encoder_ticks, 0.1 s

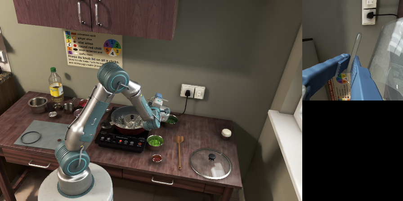R joints 71 26 126 -51 -73 -49, 394 -500 323, 92 -40 1, 14 30 -94, 8. Torso joints 118. Base. Camera -858 -83 1142, 81 -24 -54, -26 -97 5
2860,2339,3486,1465,1223,1488,8,118,0,0,2048

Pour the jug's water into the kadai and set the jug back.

2853,2324,3504,1468,1216,1442,0,118,0,0,2048
